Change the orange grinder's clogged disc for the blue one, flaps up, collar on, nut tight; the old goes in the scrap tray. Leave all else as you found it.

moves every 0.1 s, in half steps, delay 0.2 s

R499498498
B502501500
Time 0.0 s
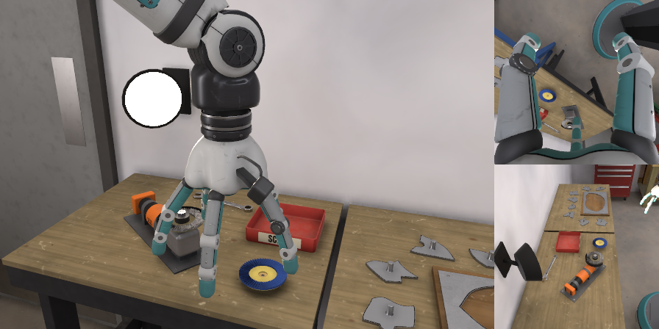C521 R493573363500600500414500551158t500410647i585472647m553573647r447573647l415472647e415456327

B508505500
B516511500
B525516500
B532521500
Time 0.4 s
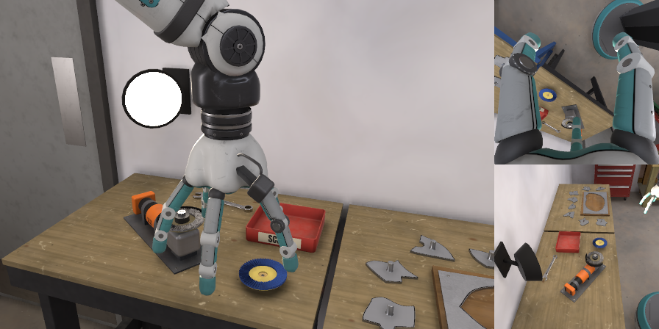C521 R494573364500600500414500551158t500410647i585472647m553573647r447573647l415472647e415456329

B538525500
B542528500
B546530500
B549531501
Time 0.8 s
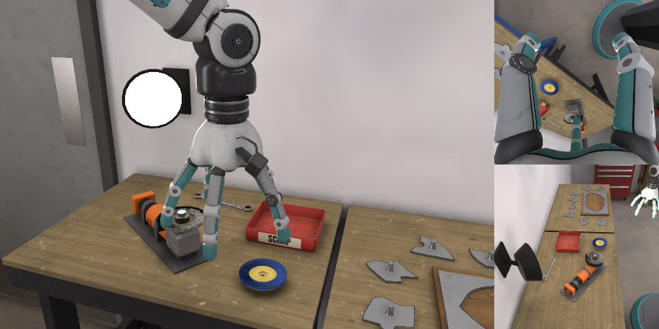C521 R493573383500600500414500551158t500410647i585472647m553573647r447573647l415472647e414456345

B550532501
B549532500
B548532500
B545530500
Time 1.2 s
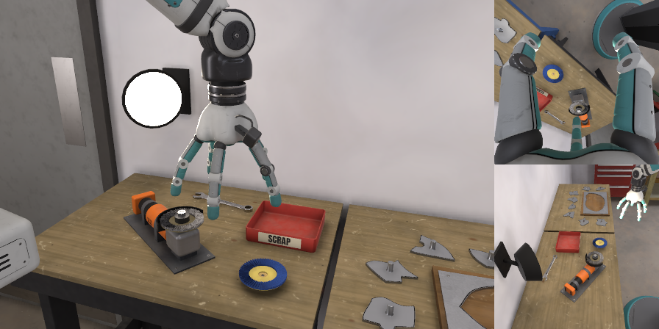C521 R492573409500600500414500551158t500410647i585472647m553573647r447573647l415472647e413456370

B541527500
B536523500
B530519500
B523515500
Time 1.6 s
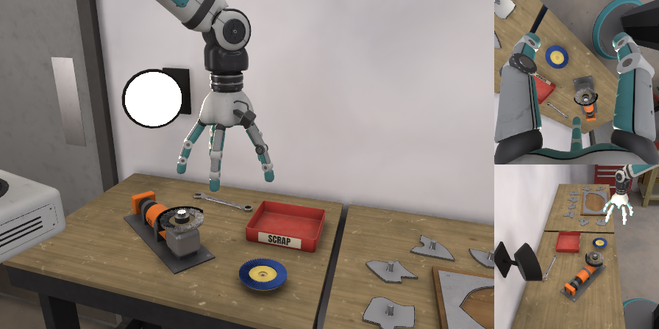C521 R490573433500600500414500551158t500410647i585472647m553573647r447573647l415472647e412456395

B515510500
B507505500
hold
hold
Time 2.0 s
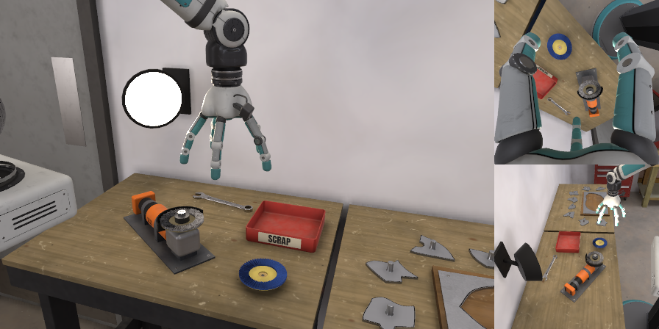C521 R490573444500600500414500551158t500410647i585472647m553573647r447573647l415472647e412456407

hold
hold
hold
hold
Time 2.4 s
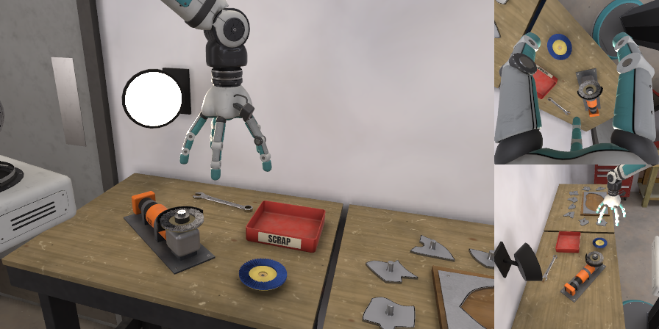C521 R490573443500600500414500551158t500410647i585472647m553573647r447573647l415472647e412456408

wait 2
Ri503499499l497499499
Ri511497495l489497495
Ri514496493l486496493
Ri522493485l478493485
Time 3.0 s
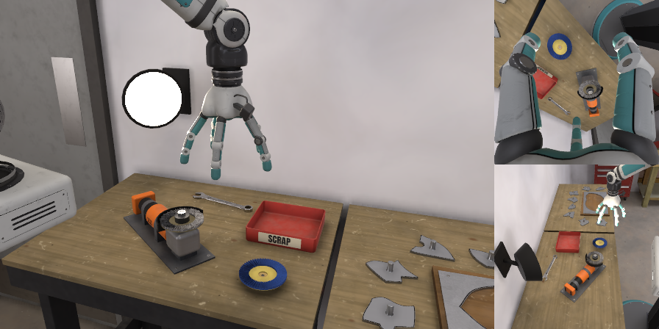C521 R490573443500600500414500551158t500410647i586472647m553573647r447573647l414472647e412456408

hold
Ri512496491l488496491
Ri506498495l494498495
hold
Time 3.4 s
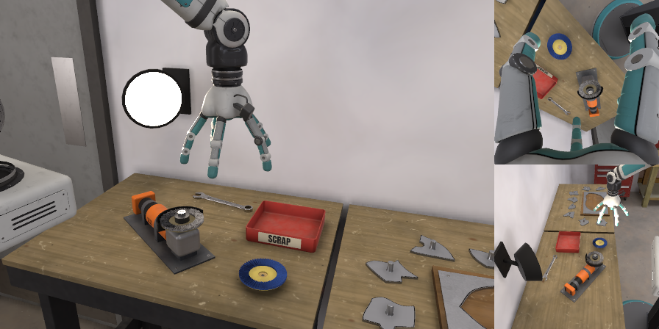C521 R490573443500600500414500551158t500410647i607465634m553573647r447573647l393465634e412456408

Rt500501500
R493498504500510500500t500504500m498497500r502497500
R485498510500524500500t500507500m496494500r504494500
R471500521500542500500t500510500m494492500r506492500
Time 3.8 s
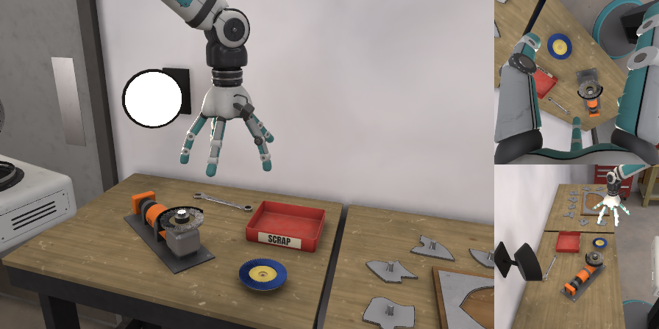C521 R490573443500600500415500552158t500411647i613463629m553573647r447573647l387463629e412456408

R460500533500560500500t500510500m494492500r506492500
R452498541500574500500t500508500m494492500r506492500
R449498543500582500500t500506500m494491500r506491500
R447498544500584500500t500505500m494491500r506491500
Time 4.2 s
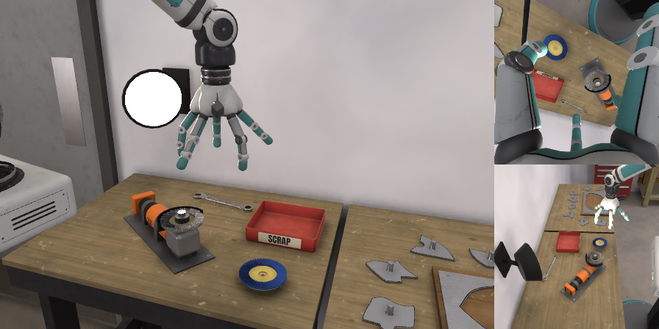C521 R483573450500600500440500580139t500423647i613463629m546563647r454563647l387463629e409456408

R446498545502584499500t500506500m494491500r506491500
R447500544503584501500t500507500m494491500r506491500
R446502542501584502500t500507500m493491500r507491500
R449514543501584502500t500508500m493491500r507491500
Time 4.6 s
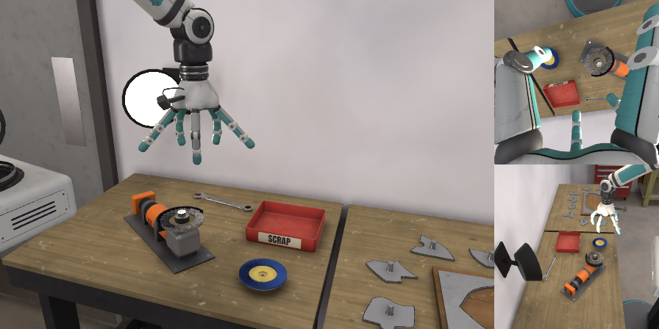C521 R471573460501600500500500600117t500430647i613463629m538552647r462552647l387463629e404454408

R449530543503582501500t500508500m493491500r507491500
R453560538501574502500t500508500m493491500r507491500
R461590532500564500500t500508499m493491496r507491496
R474606522500548500500t500509499m493491492r507491492
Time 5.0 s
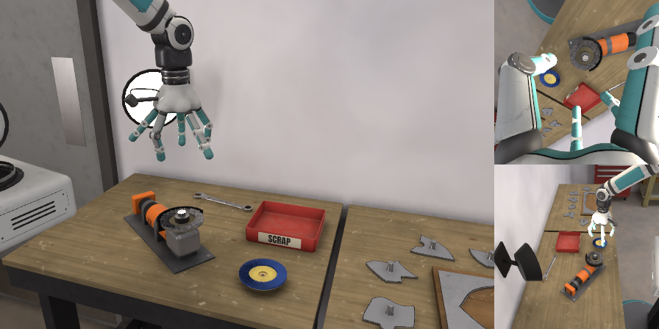C521 R460578470500600500559500581092t500440647i613463629m530541647r470541647l387463629e402455411

R484604513503528501500t500510500m493491489r507491489
R493584504503512501500t500510499m494491490r506492490
R498558497t500511495m494492493r506492493
R499530496t500511491m494492497r506491497
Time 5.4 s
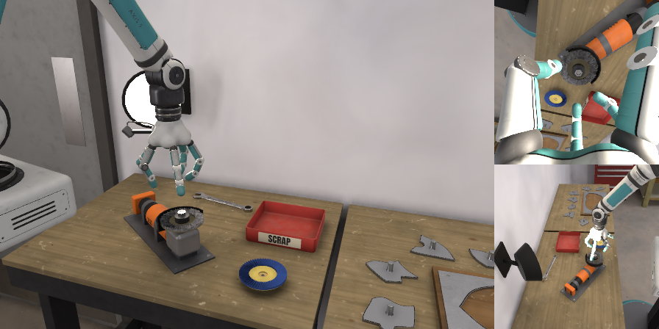C521 R454601475500600499581500559064t500452646i613463629m521529638r479529638l387464629e411459423

Rt500511489m494492499r506492499
R501500497t500510491m497495499r503495499
Rt500510495m498497499r502497499
Rt500508498
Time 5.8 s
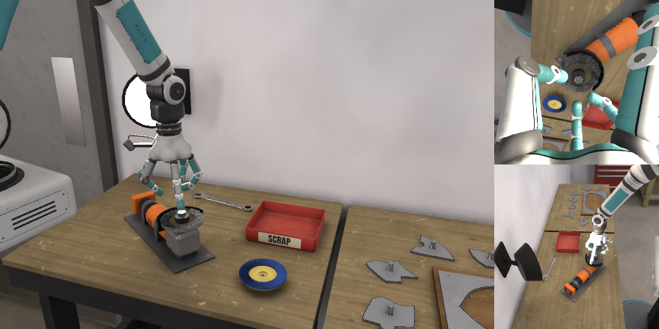C521 R454607474500600500581500558039t500467636i613463629m514520633r486520633l387464629e415462428

Rt500506500m499499500r501499500
Rt500502500m500500501
Rt500501498i498500501m497496498r503496498l502500501
Rt500502500i499500500m500499500r500499500l500499500
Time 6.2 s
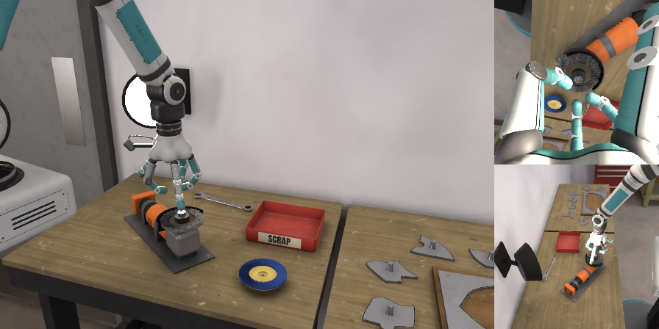C521 R454607475500600500581500559030t500476633i613463629m513518632r487518632l387464629e415462428

Rt500504499i499500501m498498499r501498499l501500501
Rt500506497i496501503m497496497r502497497l506502505
R499496496t500500501i501500499m501501501r499502501l500501500
Rl498500498
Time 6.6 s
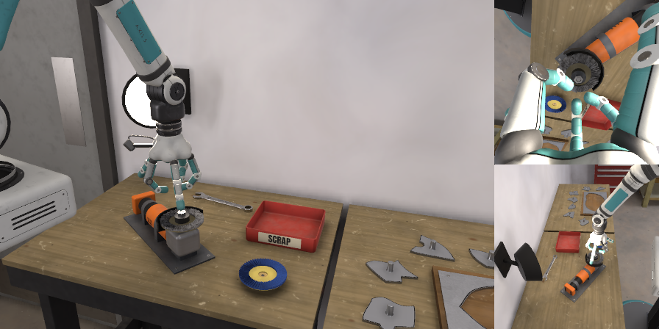C521 R454607474500600500581500559024t500479632i612463630m511516632r488516632l388463630e415462428

R499498496r498503502
hold
hold
R501500497500514500500
R501504497500530500500
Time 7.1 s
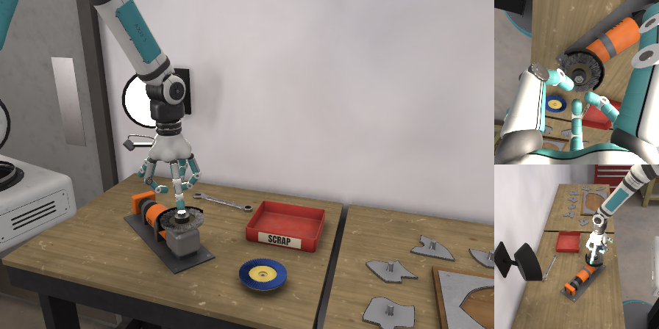C521 R454607474500600500581500559027t500478633i612464629m512517633r487517632l388464630e415462428

R503508498500548500500
R504510499500566500500
R504510499500576500500
R504512499500582500500
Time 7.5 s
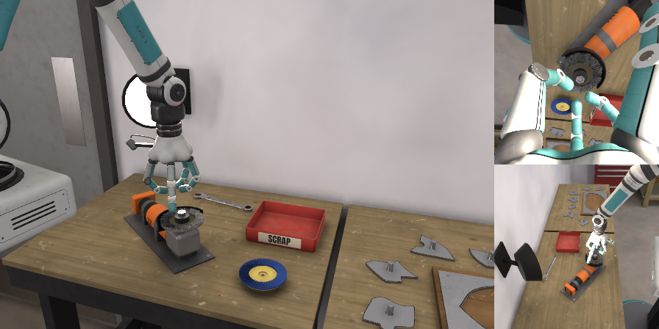C521 R455608474500600500592500539027t500478633i612464629m513517633r487517632l388464629e416463429

R506514501502584499500
R506512501502584499500
R504512499500584500500
R504512499500584500500
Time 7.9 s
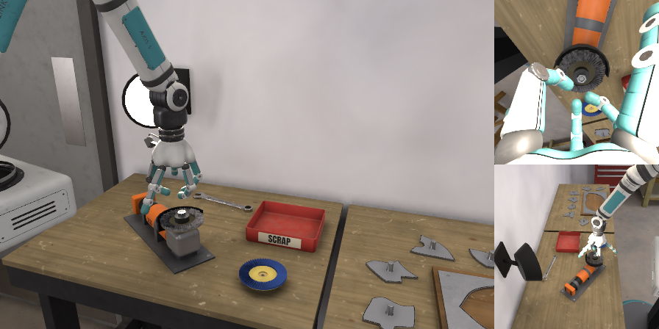C521 R456611475500600500598500479027t500478633i612464629m513517633r487517632l388464629e418465431

R507512500500584500500
R506512498500584500500
R504514499502584499500
R506514501502584499500
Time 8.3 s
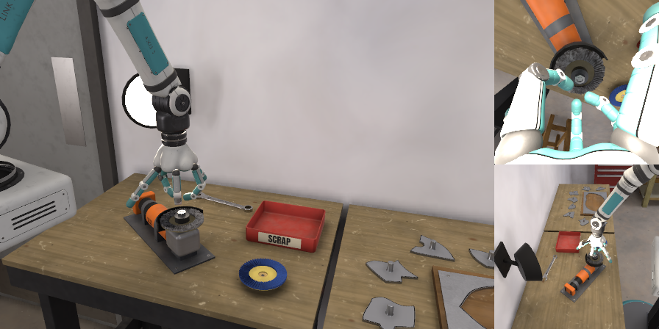C521 R457614475500600500565500424027t500478633i612464629m513517633r487517632l388464629e420466433

R504512499500584500500
R504512499500582500500
R504512499500578500500
R503510501500570500500
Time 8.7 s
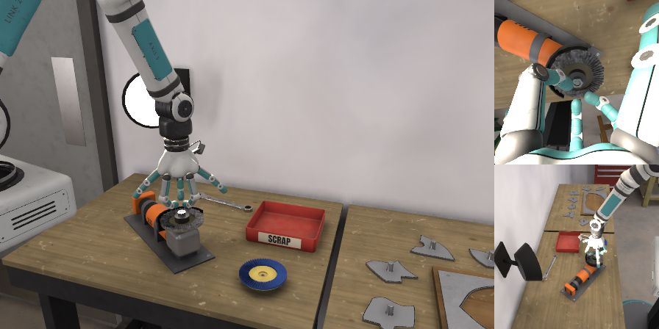C521 R458618476500600500506500400027t500478633i612464629m513517633r487517632l388464629e423468435

R503508501500550500500
R502504499500532500500
R501500497502516499500
hold
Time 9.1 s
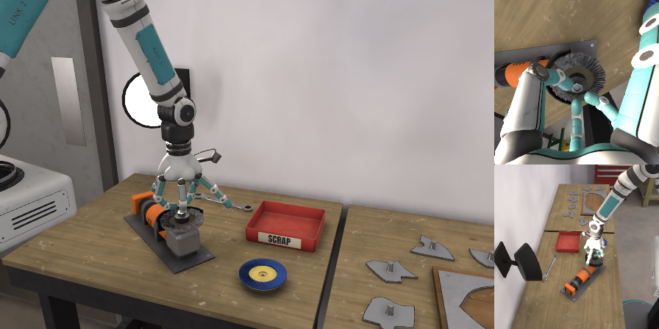C521 R459620476500600500456500410027t500478633i612464629m513517633r487517632l388464629e424470437

R499498498500500500500
hold
hold
hold
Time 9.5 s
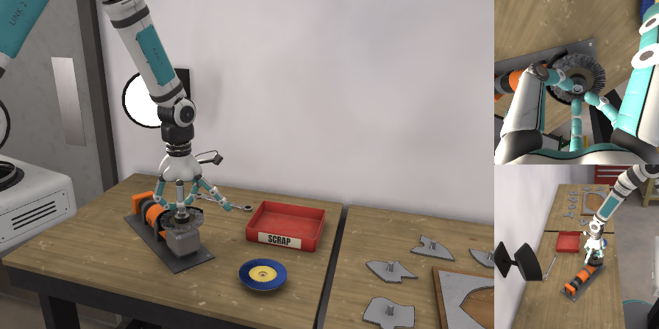C521 R459620476500600500449500414027t500478633i612464629m513517633r487517632l388464629e424470437

R497512495
R495526492500498500500
R496524493
R498516497
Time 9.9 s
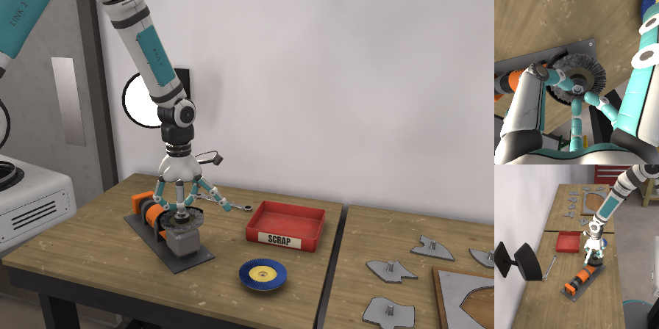C521 R459622476500600500450500414027t500478633i612464629m513517633r487517632l388464629e425471438

R498510497
R498508497
hold
hold
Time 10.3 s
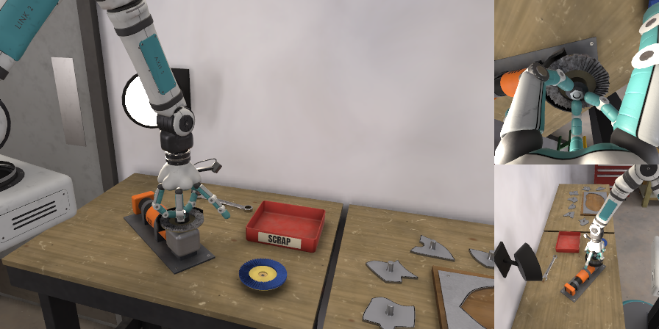C521 R458626476500600500450500413027t500479632i612464629m513517632r487517632l388464629e427473440

R501500497m500501501r500500501
R501496497t500501501m499500501
Rt500504501m497497501r503497501
R498496497t500505500m497496500r503496500
Rt500504500r503496500
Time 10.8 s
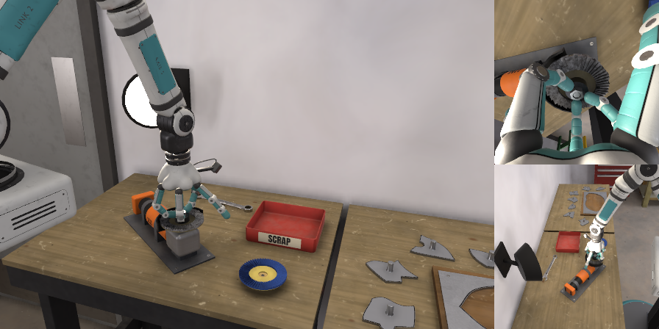C521 R458626476500600500450500413027t500479633i612464629m512517633r487517633l388464629e427473440

Rt500507495i498500502m496494495r504494495l502500502
Rt500506495i495501504m497495495r503496496l506502505
R501500497500494500500t500506496i494502505m496495496r502497497
R501498497500468500500i494502505l506502505
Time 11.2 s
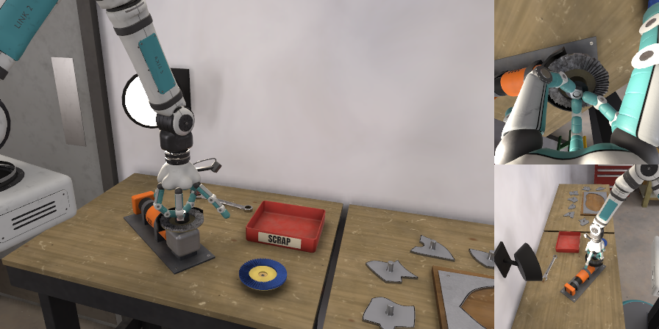C521 R458625476500600500450500413017t500484633i612464629m510514633r491513632l388464629e426473440

R501496497500438500500t500504498i494502505m497495498r502498499l506502505
R499498498500416500500t500505497i494502505l506502505
R499498498500404500500i494502504m497494496r503497498l506502504
R499498498500400500500i494502504l506502504
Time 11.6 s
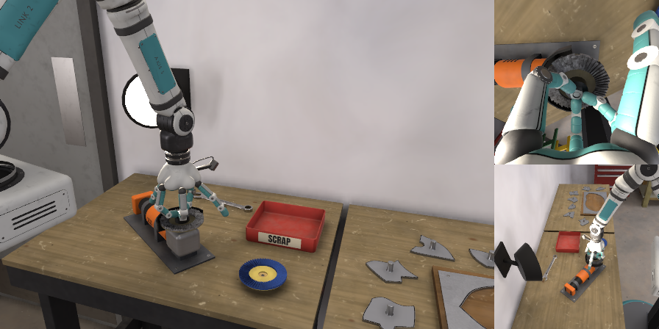C521 R458626476500600500473500404017t500484632i605466635m509514633r490512632l395466636e427473440

R499498498500398500500t500504497i494502504m497495496r503498498l507502504
R499498498500398500500i493502504m498495497r502499499l507502504
R499498498500398500500t500503498i493502504m498496497l506502503
R499498498500398500500i494502503l505502502
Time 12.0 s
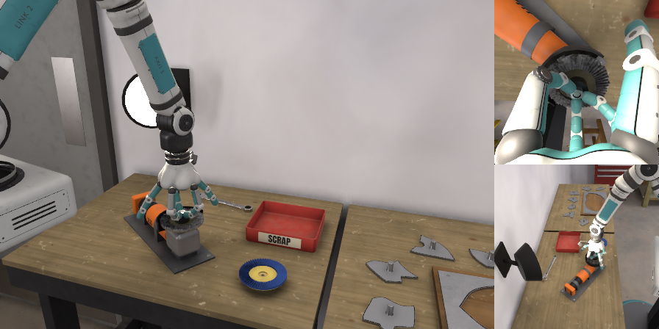C521 R458625476500600499547499412016t500484632i598468640m509514633r491513632l402468641e426473440

R499498498500398500500
R499498498500398500500m498495497
R499498498500398500500
R499498498500398500500
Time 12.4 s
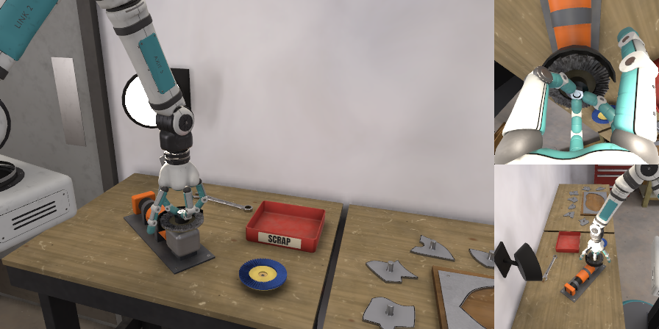C521 R458625476501600500596499470017t500485632i591470644m510514633r490513632l409471644e426473440

R499498498500398500500
R499498498500400500500
R498498497498400501500
R498498497498398501500
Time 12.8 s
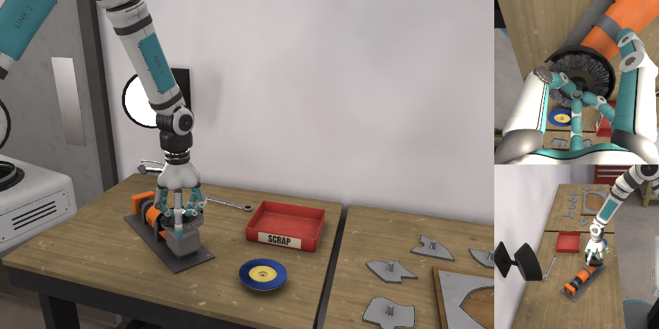C521 R458625476501600500588499547017t500484632i590470644m510514633r490513632l410471644e426473440

R498498497500398500500
R498498497500398500500
R498498497500398500500
R498498497500398500500
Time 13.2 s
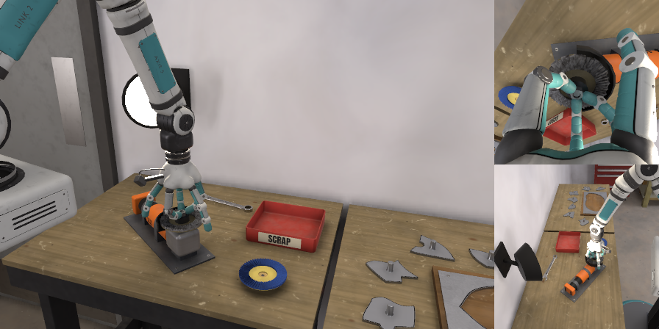C521 R458625476500600500530500595017t500484632i590470644m510514633r490513632l410471644e426473439

R498498497500398500500
R498498497500398500500
R498498497500400500500r503499499
R498498497500400500500i501500500l499499500
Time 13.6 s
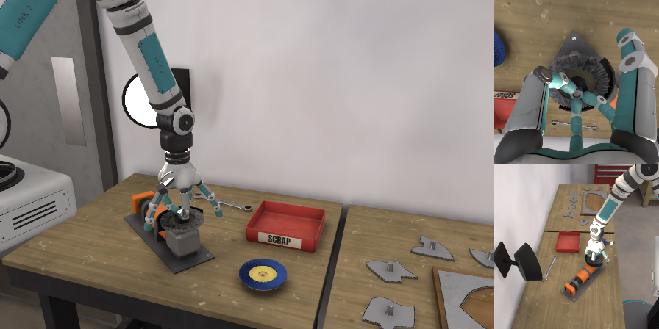C521 R458625476500600500454500589017t500484632i590470644m509514633r490513632l410471644e426473439

R498498497500398500500
R499498496500398500500
R499498496500398500500
R499498498500398500500
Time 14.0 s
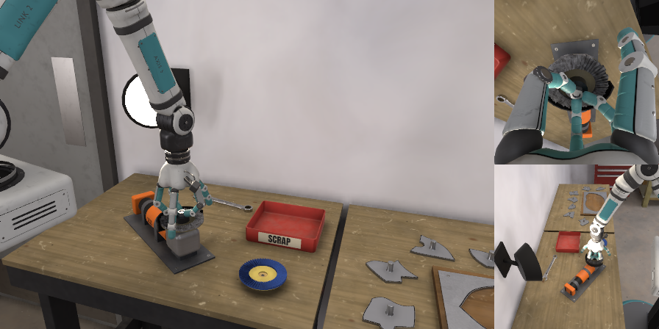C521 R458625476500600500405500530017t500484633i591470644m509514633r490513632l409470644e426473439

R499498498500406500500
R501498497500420500500i501500499r502500499l499500499
R501498497500448500500
R501498497500478500500l498500499
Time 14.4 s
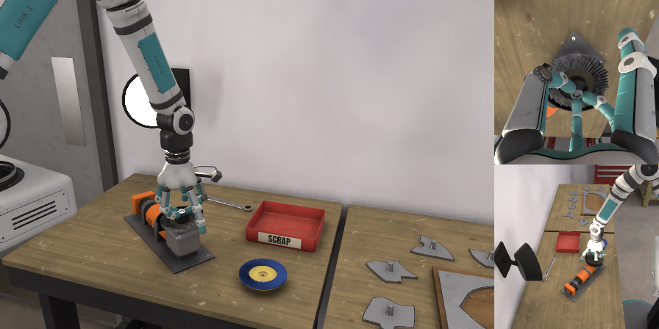C521 R458625476500600500410500456017t500484633i592470644m510513633r491513632l409470644e426473439

Rr502499499
hold
hold
Rt500501499m499498499r501500500
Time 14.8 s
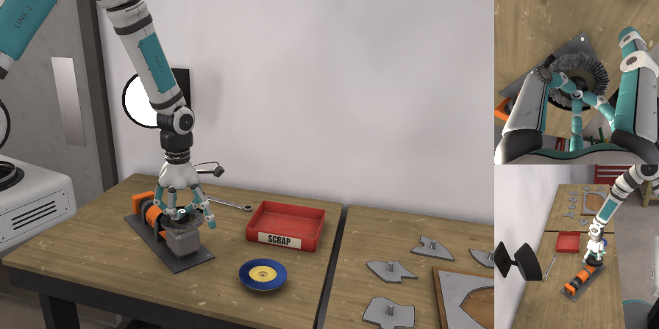C521 R458625476500600500423500436017t500484633i592470643m510514633r491514632l407470643e426473440

R499498498502502499500t500499500m500501500r500501500
R499498498502504499500
R501500497500506500500t500499500m501501500r499501500
R501500497500526500500r499501500
R501498497500556500500t500498500m501502500r498502500
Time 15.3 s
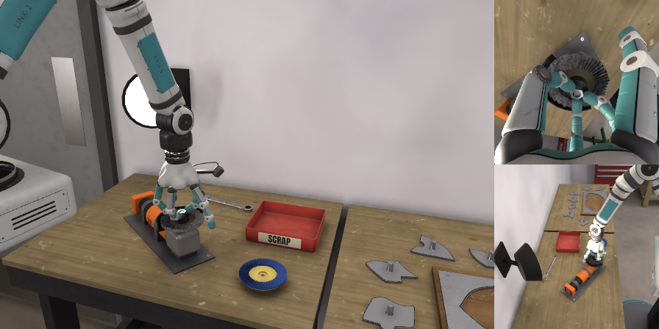C521 R458625476500600500422500438019t500483633i592470643m510515633r491514632l407470643e426472439

R499498498500578500500t500496500m502503500r498503500
R499498498500592500500
R501498497500600500500i505498498l496498498
R501498497500602500500i511496493l489496493
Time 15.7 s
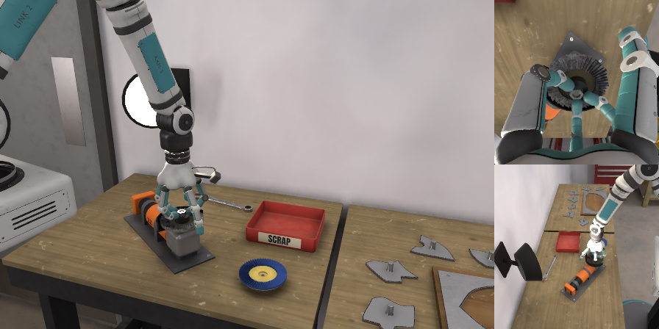C521 R458625476500600500402500480025t500480633i592470643m512517633r489517632l407470643e426473439

R499500498500600500500i513496492m500500499r499500500l487496491
R499500498500600500500i512496491l488496491
R501498497502602499500i510497492l491497493
R501498497502602499500i504498496l494498495
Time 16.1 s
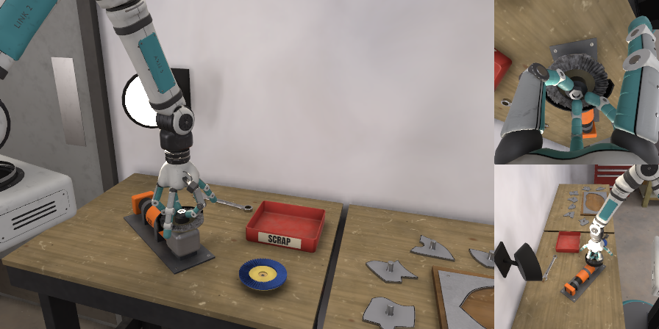C521 R458625476500600500416500554027t500478633i605466636m512518633r488517633l396466636e426473440

R499498498500600500500l496499497
R499498498500600500500i504499496
R501498497500600500500
R501498497500600500500i503499498
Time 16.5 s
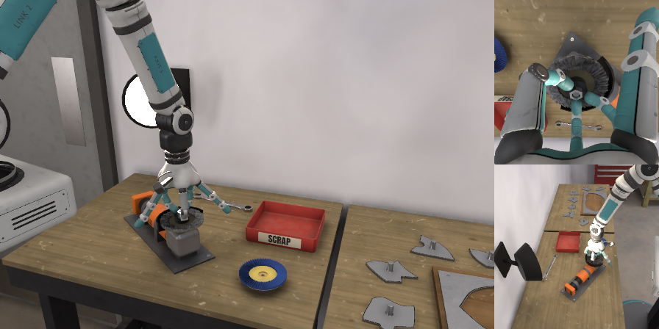C521 R458625476500600500478500598027t500478633i608464633m512518632r487517633l388464630e426473440

R501500497500602500500
R499500498502602499500i504499496
R499498498502600499500i503499497
R501498497501600502500
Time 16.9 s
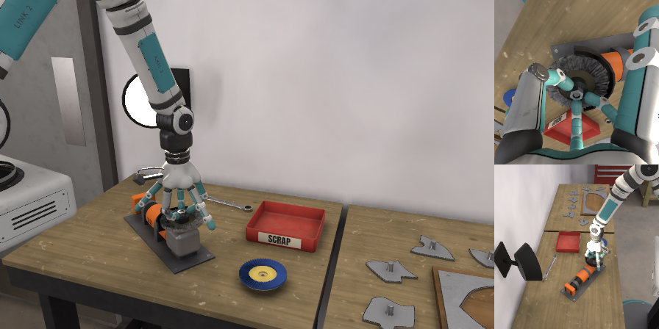C521 R458625476500600499553500585027t500478633i610464631m512518632r487517633l387464629e426473440

R501498497501602502500
R501498497500602500500
R499498498500600500500
R499500498502600499500
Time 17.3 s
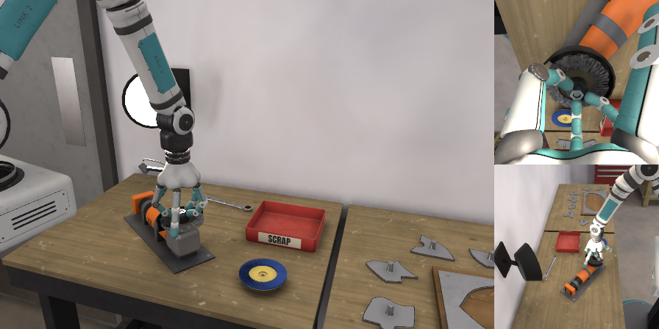C521 R458625476500600500597500523027t500478633i613463629m512518632r487517633l387464629e426473439

R501500497502600499500
R501498497500600500500
R499498498500602500500
R499498498500602500500
